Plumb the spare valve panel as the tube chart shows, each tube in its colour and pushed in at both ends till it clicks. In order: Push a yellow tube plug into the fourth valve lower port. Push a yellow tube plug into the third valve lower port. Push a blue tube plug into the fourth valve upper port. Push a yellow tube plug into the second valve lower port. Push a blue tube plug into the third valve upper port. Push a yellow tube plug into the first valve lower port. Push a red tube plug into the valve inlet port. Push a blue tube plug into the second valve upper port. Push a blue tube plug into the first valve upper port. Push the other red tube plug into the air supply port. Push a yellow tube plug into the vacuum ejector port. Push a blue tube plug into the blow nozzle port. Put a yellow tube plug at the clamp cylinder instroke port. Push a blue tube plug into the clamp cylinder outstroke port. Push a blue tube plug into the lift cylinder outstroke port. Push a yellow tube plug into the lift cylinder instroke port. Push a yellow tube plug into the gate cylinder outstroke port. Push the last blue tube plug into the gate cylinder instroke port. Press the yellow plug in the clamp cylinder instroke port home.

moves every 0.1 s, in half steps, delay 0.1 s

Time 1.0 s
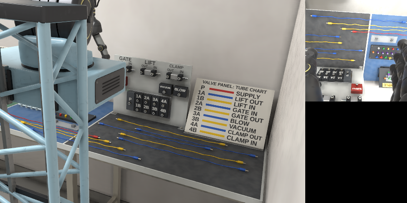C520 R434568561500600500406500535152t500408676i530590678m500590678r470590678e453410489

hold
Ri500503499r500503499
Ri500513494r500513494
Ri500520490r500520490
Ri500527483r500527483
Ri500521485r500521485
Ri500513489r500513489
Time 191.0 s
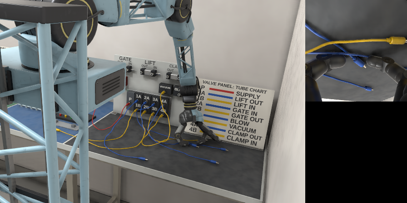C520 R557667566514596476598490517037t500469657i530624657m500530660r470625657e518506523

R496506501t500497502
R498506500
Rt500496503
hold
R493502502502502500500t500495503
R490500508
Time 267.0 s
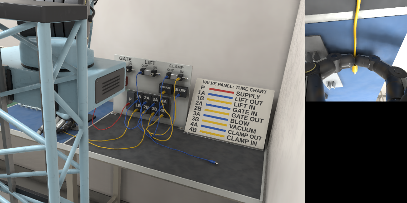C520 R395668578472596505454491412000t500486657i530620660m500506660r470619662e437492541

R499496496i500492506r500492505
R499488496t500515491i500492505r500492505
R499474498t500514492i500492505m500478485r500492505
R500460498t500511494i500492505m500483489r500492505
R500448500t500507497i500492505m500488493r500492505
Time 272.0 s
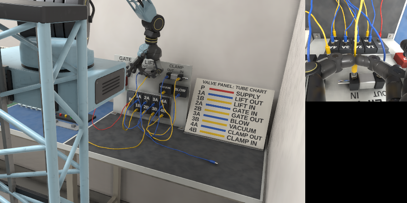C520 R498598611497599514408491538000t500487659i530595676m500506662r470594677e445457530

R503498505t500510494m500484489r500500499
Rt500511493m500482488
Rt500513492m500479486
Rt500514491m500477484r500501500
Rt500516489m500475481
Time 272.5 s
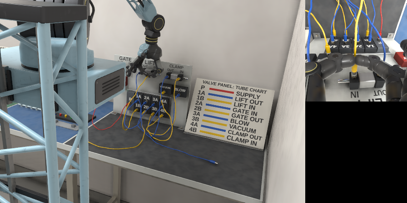C520 R499597612497599514408491538000t500487659i530595676m500506662r470594676e446457530

R504498507502500499500m500474481
R509498514507500498500
R510498519507500498500
R509498521
R509498521
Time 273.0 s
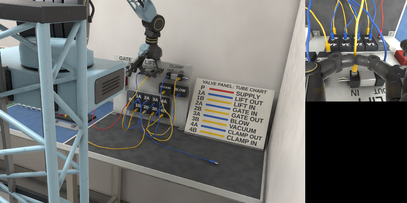C520 R499597613497599517408491538000t500487659i530595676m500506661r470595676e446457530

R508498516
R504496507
R501496496
R498498491
R498498491
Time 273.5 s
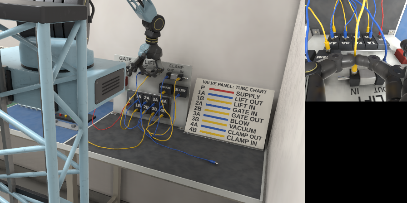C520 R499597614498598518408491538000t500487659i530595676m500506662r470595676e446457530

R499498494t500517489
hold
hold
Rt500514490i500504499m500479483r500504498
Rt500504495i500516492m500493492r500516492
Rt500494498i500518490m500509497r500522487
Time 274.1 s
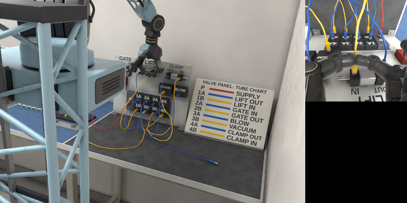C520 R499597613498598518408491537000t500487659i530596676m500506662r470595676e446457530

Rt500490500i500519488m500514498r500523484
Rt500489501i500515488m500515500r500516488
Rt500494500i500511491m500509501
Rt500498500m500502501
hold
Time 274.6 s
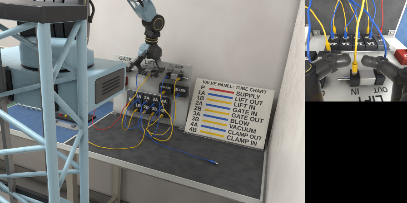C520 R499597613498598518408491537020t500478658i530620661m500521659r470624658e446456529

Ri500505496
hold
Ri500502498
hold
R498490493500498500500
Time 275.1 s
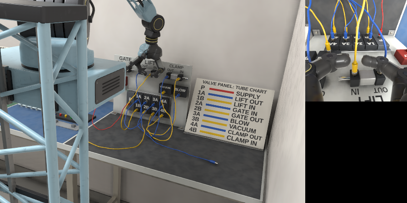C520 R499597613498598518408491537019t500477658i530625657m500520660r470624657e445456529

R491474479500496500500
R478458456502486500500
R461452433502472499500e502416449
R443480422502460499500e508422450
R424526424502454499500
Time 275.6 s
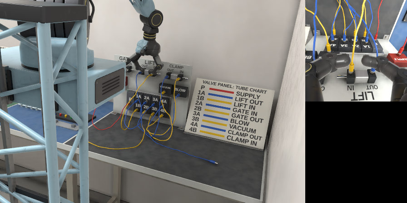C520 R495590605496598519404491528019t500477658i530624657m500520660r470624657e445446523

R412568431502454500500
R406582436502456500500
R408582437504456501500
R411580435504456501500e554510507
R410582437503456503500
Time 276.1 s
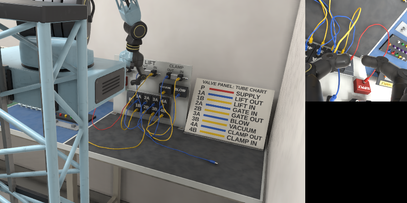C520 R473604587490598519401492488019t500477658i530624657m500520660r470624657e450440519

R410584437503458503500
R410584437503458503500
R410582437503456503500
R412582437501456504500
R414584438501456504500
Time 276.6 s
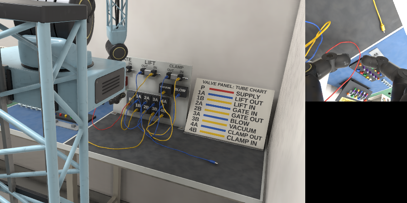C520 R450626571482597516413492451019t500477658i530624657m500520660r470624657e468448524

R421590446503458505500
R433598453503458505500
R456592469503464505500
R477574484501472502500
R493546494501484502500
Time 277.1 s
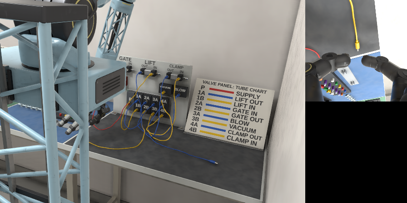C520 R432649558474596510437491423019t500477658i530624657m500520660r470624657e482472532

R500520498
hold
hold
R498502500
R496522501498498500500m500499500
